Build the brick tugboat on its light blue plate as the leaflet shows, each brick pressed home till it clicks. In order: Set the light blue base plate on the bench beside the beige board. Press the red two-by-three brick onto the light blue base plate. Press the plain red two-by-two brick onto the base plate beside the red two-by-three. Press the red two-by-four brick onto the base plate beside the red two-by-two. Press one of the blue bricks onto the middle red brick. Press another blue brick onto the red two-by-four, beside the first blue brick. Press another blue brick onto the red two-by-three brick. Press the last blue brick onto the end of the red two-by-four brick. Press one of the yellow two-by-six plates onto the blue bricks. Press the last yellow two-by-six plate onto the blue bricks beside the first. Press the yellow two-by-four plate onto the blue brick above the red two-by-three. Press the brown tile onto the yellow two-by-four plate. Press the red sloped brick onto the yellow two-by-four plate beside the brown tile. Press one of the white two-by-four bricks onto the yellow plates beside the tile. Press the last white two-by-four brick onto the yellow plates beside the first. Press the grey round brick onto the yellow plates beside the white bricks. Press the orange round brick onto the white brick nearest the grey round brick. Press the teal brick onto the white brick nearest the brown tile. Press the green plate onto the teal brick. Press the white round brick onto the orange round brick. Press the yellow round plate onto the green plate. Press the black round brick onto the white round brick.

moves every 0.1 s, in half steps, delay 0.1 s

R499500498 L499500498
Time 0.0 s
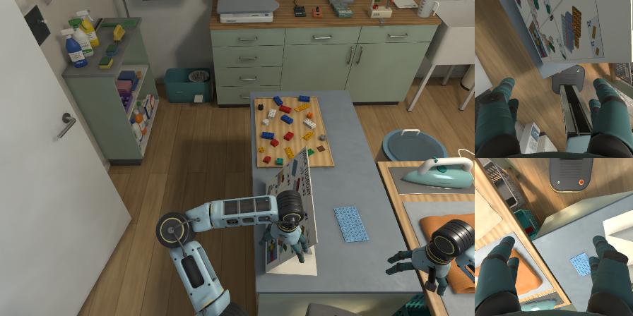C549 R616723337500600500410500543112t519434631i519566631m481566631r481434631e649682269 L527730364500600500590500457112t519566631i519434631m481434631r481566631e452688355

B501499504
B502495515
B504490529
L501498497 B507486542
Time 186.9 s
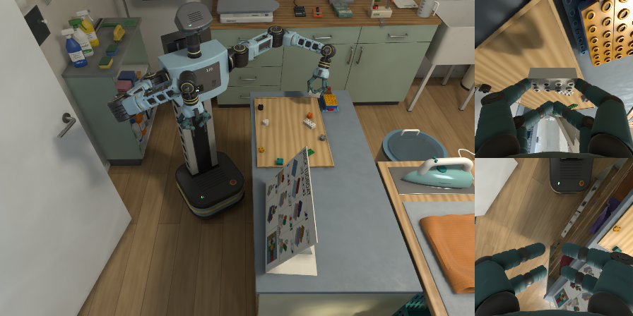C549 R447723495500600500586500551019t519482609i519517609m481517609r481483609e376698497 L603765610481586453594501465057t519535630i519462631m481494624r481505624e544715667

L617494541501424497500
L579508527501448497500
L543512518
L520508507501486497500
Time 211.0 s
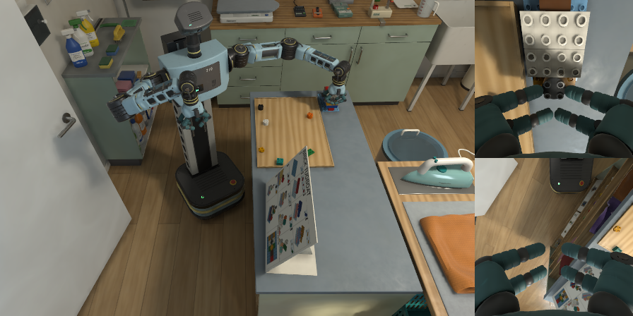C549 R447723495500600500586500551019t519482609i519517609m481517609r481483609e376698497 L621780599499600500600501501029t519523609i519477609m481488608r481512608e558719642

Lt500501501i500499500r500512501
L496494500t500498499
L493478498499502498500
L482460492499508498500
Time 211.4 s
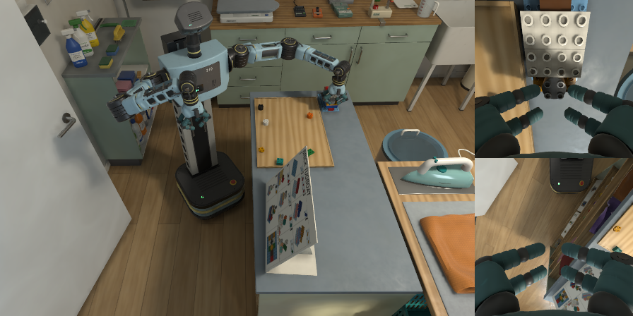C549 R447723495500600500586500551019t519482609i519517609m481517609r481483609e376698497 L621779599499600500600501500032t518524609i519476609m481477609r481523609e558719642

L449460475499522498500
L410472456500540500500
L374494440500556500500
L353514430500566500500
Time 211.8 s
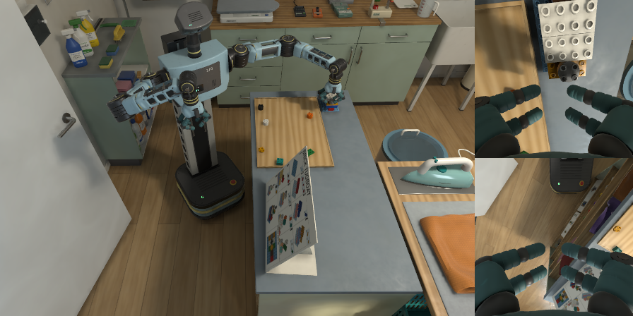C549 R447723495500600500586500551019t519482609i519517609m481517609r481483609e376698497 L610774593501600500598499483031t518523609i519476609m481477609r481524609e556717648

L356534432501564502500
L372548440499556503500
L409556460500538504500
L445552479499522503500
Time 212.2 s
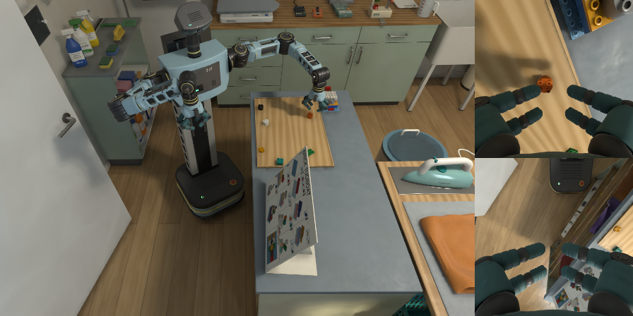C549 R447723495500600500586500551019t519482609i519517609m481517609r481483609e376698497 L590781583501600500588499453031t518523609i519476609m481477609r481524609e555717651

L473536491
hold
L494508500
hold
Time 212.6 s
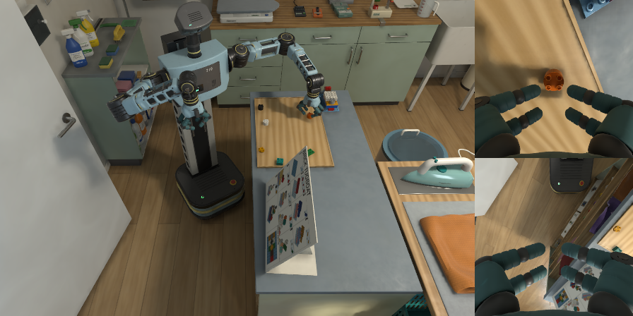C549 R447723495500600500586500551019t519482609i519517609m481517609r481483609e376698497 L587786582500600500586500449031t518523609i519476609m481477609r481524609e555717651

hold
hold
L498508501500502500500
L498518501
L498524501501502502500
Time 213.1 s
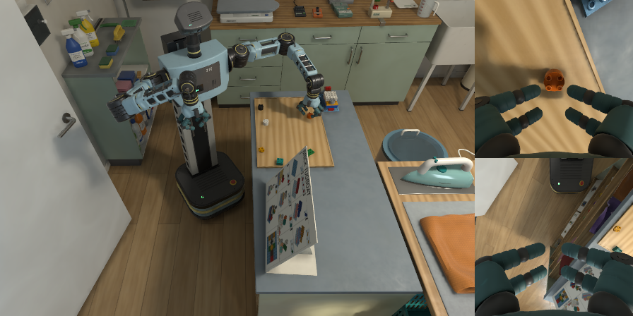C549 R447723495500600500586500551019t519482609i519517609m481517609r481483609e376698497 L587786582500600500586500449031t518523609i519476609m481477609r481524609e555717651

L498524501
L498516501
hold
hold
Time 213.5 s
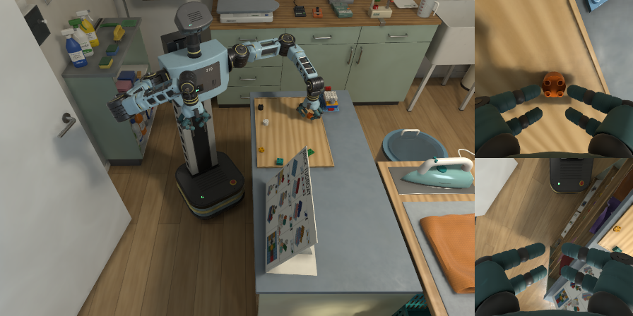C549 R447723495500600500586500551019t519482609i519517609m481517609r481483609e376698497 L587790582499600500586501448031t518523609i519476609m481477609r481524609e555718650

hold
hold
Lt500495500i500505500m500505500r500495500
hold
Lt500495500i500505500m500505500r500495500
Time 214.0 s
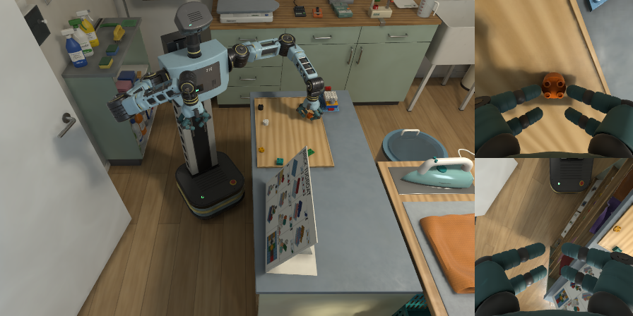C549 R447723495500600500586500551019t519482609i519517609m481517609r481483609e376698497 L587790582499600500586501448025t518520609i519479609m481479609r481521609e555718650

Lt500495500i500505500m500505500r500495500
Lt500501500i500499500m500505500r500495500
Lm500505500r500495500
Li500498500m500505500r500495500
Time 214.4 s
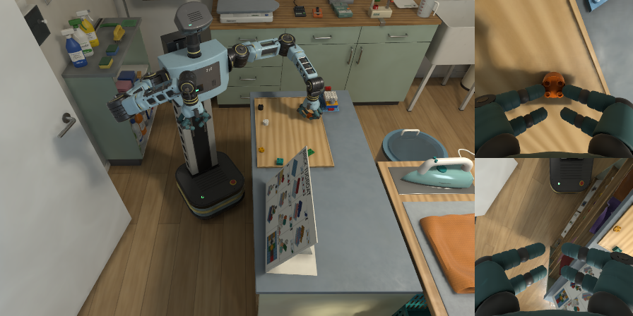C549 R447723495500600500586500551019t519482609i519517609m481517609r481483609e376698497 L587790582499600500586501448022t519519609i519481609m481485609r481515609e555718650

Lm500505500r500495500
Lm500505500r500495500
Lm500505500r500495500
Lm500505500r500495500
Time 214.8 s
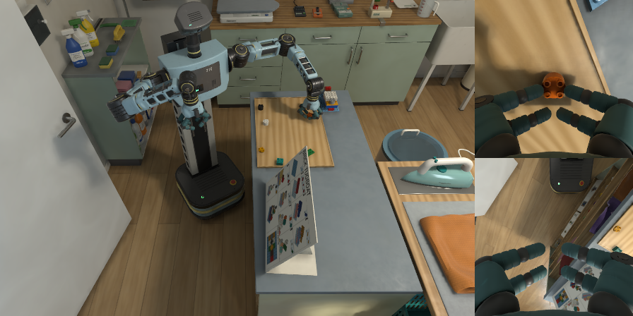C549 R447723495500600500586500551019t519482609i519517609m481517609r481483609e376698497 L587790582499600500586501448024t519520609i519480609m481490609r481510609e555718650

Lm500505500r500495500
Lt500499500i500501500m500500499r500499500
Lt500498499i500504498m500501498r500498498
Lt500497499i500505498m500502497r500498497
Lt500497499m500503498r500497497
L498490501t500497499i500504498m500504498r500497497
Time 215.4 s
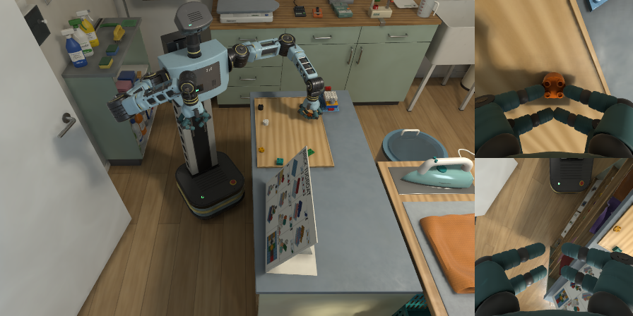C549 R447723495500600500586500551019t519482609i519517609m481517609r481483609e376698497 L587790582499600500586501448020t518518608i519482608m481493608r481506608e555718650

L498470501499500498500i500505498m500504498r500496498
L501440504t500496498i500506497m500505497r500495497
L505408507497496499500
L528396523500486500500
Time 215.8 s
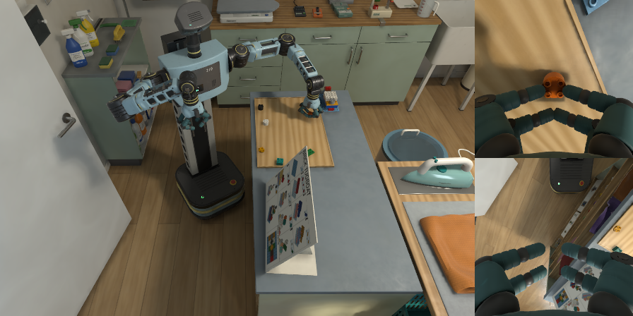C549 R447723495500600500586500551019t519482609i519517609m481517609r481483609e376698497 L587786582500600500586500448020t518518608i519482608m481494608r481506608e555717651

L564404550500468500500m500505497
L601426577500452500500i500507497
L625452595500442500500
L629472600500440500500
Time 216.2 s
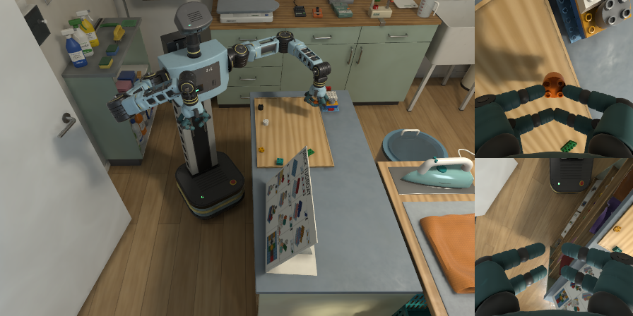C549 R447723495500600500586500551019t519482609i519517609m481517609r481483609e376698497 L598770590500600499593500464020t519518608i519482609m481494608r481506608e554715653

L621488597502442499500
L599500579501452497500
L569514557503466497500
L539518534503480497500
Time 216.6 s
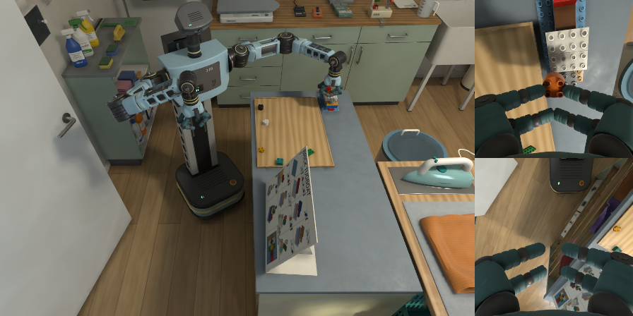C549 R447723495500600500586500551019t519482609i519517609m481517609r481483609e376698497 L617769604499600499600501494020t519518608i519482609m481494608r481506608e555716649

L518514519
hold
hold
hold
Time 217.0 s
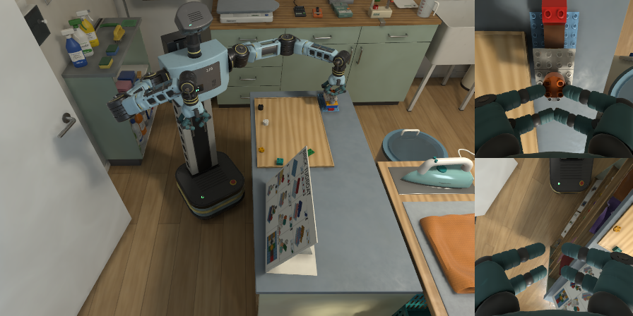C549 R447723495500600500586500551019t519482609i519517609m481517609r481483609e376698497 L621771607500600500600500500020t519518608i519482609m481494608r481506608e556717648

L498498501
hold
L497502499498500501500
L495508498500502504500
L495514498500504504500
L495514498
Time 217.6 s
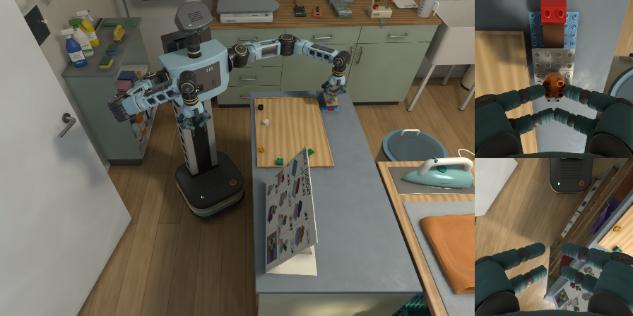C549 R447723495500600500586500551019t519482609i519517609m481517609r481483609e376698497 L621772607499600500600501500020t519518608i519482609m481494608r481506608e556717647

L497514499
L498516501
L496516501
L496520501
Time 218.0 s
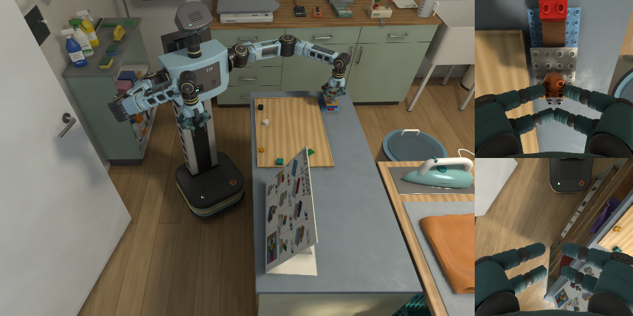C549 R447723495500600500586500551019t519482609i519517609m481517609r481483609e376698497 L621774607498600500600502498020t519518608i519482609m481494608r481506608e556718647

L498522501
hold
L498514501
L498508501499500503500
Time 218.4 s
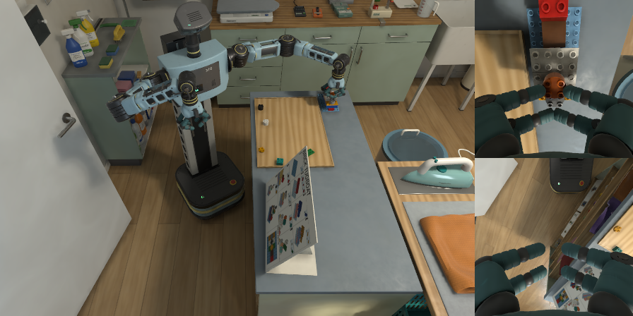C549 R446723495500600500586500551019t519482609i519517609m481517609r481483609e376698497 L621775607499600500600501498020t518519607i519482608m481494608r481506608e556718646

L498504501
L498500501
L498498501
hold
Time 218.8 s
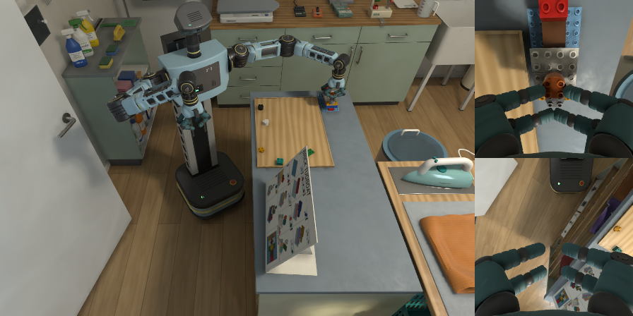C549 R447723495500600500586500551019t519482609i519517609m481517609r481483609e376698497 L621775607498600500600502498020t518518608i519482608m481494608r481506608e557718646

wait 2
Lt500498499i500503498m500502498r500497498
Lt500500499i500500499m500501500r500501500
Lt500502500i500498500m500498500r500502500
Lt500505500i500495500m500496500r500504500
Lt500508503i500492502m500486500r500513500
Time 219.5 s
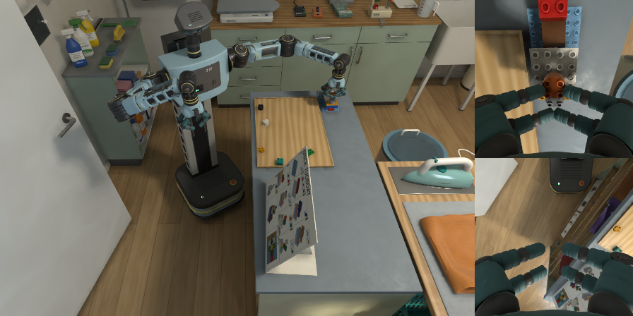C549 R447723495500600500586500551019t519482609i519517609m481517609r481483609e376698497 L621775607498600500600502498021t518519607i519481608m481493608r481508608e556718646

Li500492502m500485501r500515501
Lt500502501i500497501m500487501
Lt500499499i500501499
L496488500499500498500t500498499i500502499
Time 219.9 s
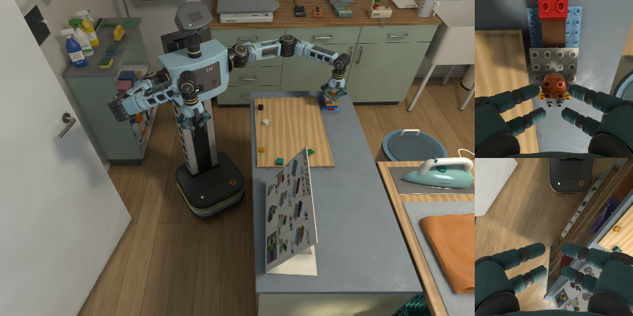C549 R447723495500600500586500551019t519482609i519517609m481517609r481483609e376698497 L621775607498600500600502498035t518525610i519474610m481479609r481521609e556718647

L494468496500502496500
L478456476500510494500
L454458447499524496500
L429472416499540498500
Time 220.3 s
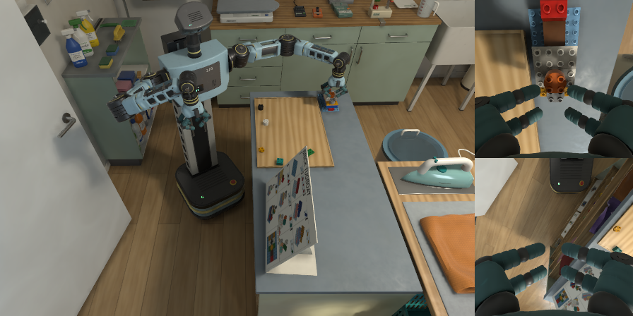C549 R447723495500600500586500551019t519482609i519517609m481517609r481483609e376698497 L619771605500600500600500495031t518524609i519476609m481477609r481523609e556717648

L408492390500552500500
L393506374500558500500
L386514366500562500500
L383516365499564503500
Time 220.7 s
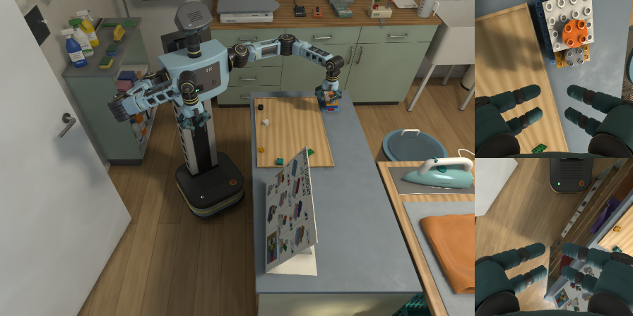C549 R447723495500600500586500551019t519482609i519517609m481517609r481483609e376698497 L605769587501600500595499468031t518524609i519476609m481477609r481523609e557718646

L383518365499564503500e522514440
L386518366499564503500e520516426
L386518366498564501500
L387518368498564501500
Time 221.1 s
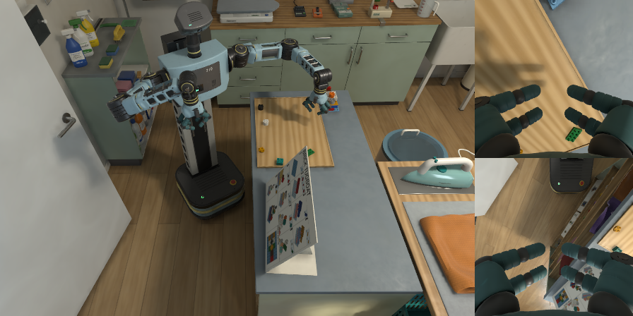C549 R447723495500600500586500551019t519482609i519517609m481517609r481483609e376698497 L587772566500600500578500437031t518524609i519476609m481477609r481523609e560720636

L387518368498564501500
L389518369498564501500
L390518371498564501500
L391518373498564501500
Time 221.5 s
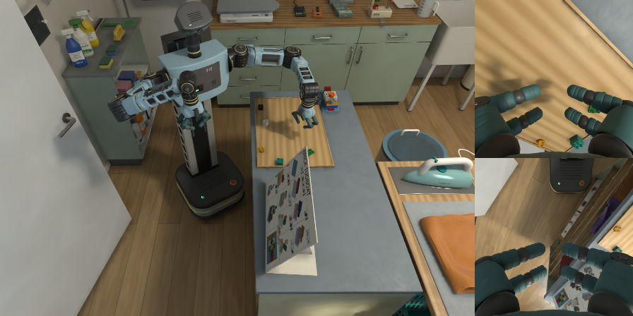C549 R447723495500600500586500551019t519482609i519517609m481517609r481483609e376698497 L569776544500600500551500414031t518524609i519476609m481477609r481523609e561725618

L391516373498564501500
L393516372497562499500
L393518372497562499500
L399520378497560499500
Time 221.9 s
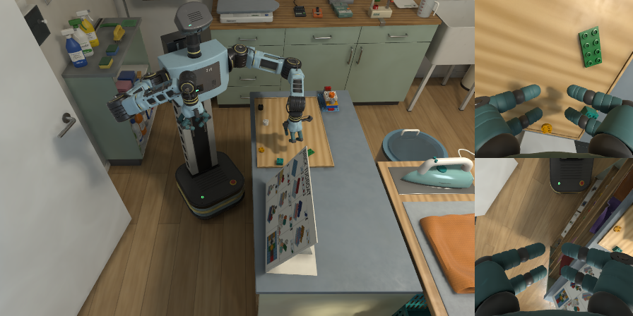C549 R447723495500600500586500551019t519482609i519517609m481517609r481483609e376698497 L554778526500600500522500402031t518524609i519476609m481477609r481523609e558727603

L408520390497556499500
L427524412497544499500
L449528440497530499500
L471526464497518499500
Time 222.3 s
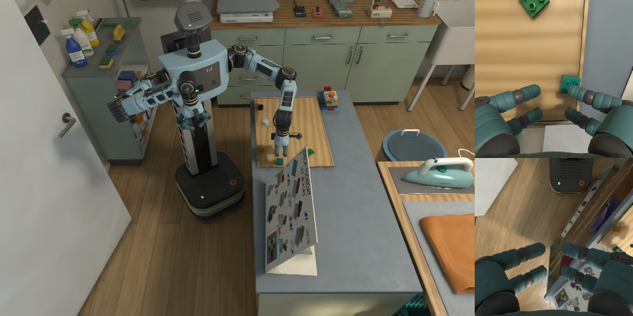C549 R446723494500600500586500551019t519482609i519517609m481517609r481483609e376698497 L538782507500600500488500401031t518524609i519476609m481477609r481523609e547729582

L487518484
hold
hold
L499500503
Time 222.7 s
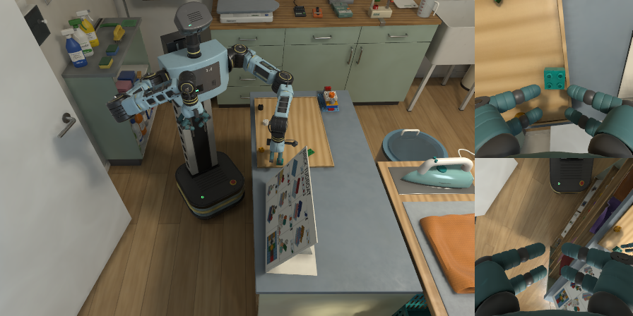C549 R446723495500600500586500551019t519482609i519517609m481517609r481483609e376698497 L535785503500600500483500402031t518524609i519476609m481477609r481523609e545730580

hold
hold
L501510502
L501522502501500502500
L501530502
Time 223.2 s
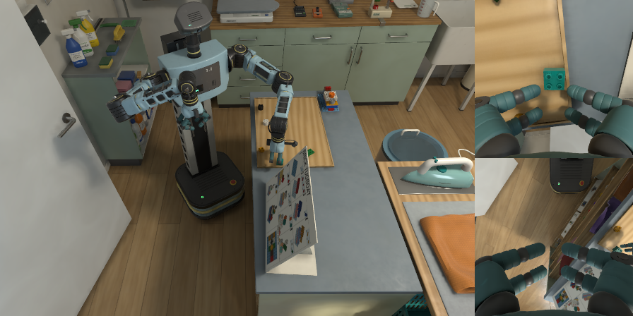C549 R446723495500600500586500551019t519482609i519517609m481517609r481483609e376698497 L535787503500600499483499402031t518524609i519476609m481477609r481523609e545731580

L501528502
L501518502
hold
hold
